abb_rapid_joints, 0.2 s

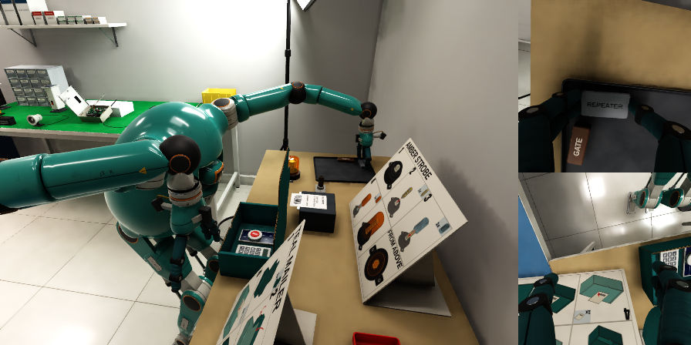R joints 108 125 -63 130 116 -93 -56, 328 -394 165, 0 0 -100, -1 100 0, 126, tips 0 -75 146, 12 74 147, -12 74 147. L joints 116 74 -104 55 -70 72 -70, 638 484 21, 9 5 -99, 30 -95 -2, 63, tips 0 41 145, 12 -39 146, -12 -39 146. Torso joints 364. Base. Camera 622 -780 615, -31 82 -48, 94 35 -2
T_ROB_R: MoveAbsJ [107.5,124.6,-63.0,130.1,116.4,-93.1,-56.4], vmax, fine, tool0;
T_ROB_R: g_MoveTo 126.1;
T_ROB_R: Set_thumb [0.0,-74.9,145.6];
T_ROB_R: Set_index [11.5,73.5,146.6];
T_ROB_R: Set_middle [-11.5,73.7,146.7];
T_ROB_L: MoveAbsJ [115.9,74.2,-103.6,55.1,-69.8,71.7,-70.0], vmax, fine, tool0;
T_ROB_L: g_MoveTo 63.2;
T_ROB_L: Set_thumb [0.0,41.1,145.2];
T_ROB_L: Set_index [11.5,-39.1,146.5];
T_ROB_L: Set_middle [-11.5,-39.3,146.4];
Set_torso [363.7];
Set_base [0.0,0.0,0.0];

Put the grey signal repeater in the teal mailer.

T_ROB_R: MoveAbsJ [107.5,124.7,-63.0,130.1,116.4,-93.1,-56.4], vmax, fine, tool0;
T_ROB_R: Set_index [11.5,73.6,146.6];
T_ROB_R: Set_middle [-11.5,73.6,146.8];
T_ROB_L: MoveAbsJ [117.8,75.0,-103.3,55.7,-70.4,73.7,-69.6], vmax, fine, tool0;
T_ROB_L: g_MoveTo 48.2;
T_ROB_L: Set_thumb [0.0,28.7,143.8];
T_ROB_L: Set_index [11.5,-29.5,145.5];
T_ROB_L: Set_middle [-11.5,-29.7,145.5];
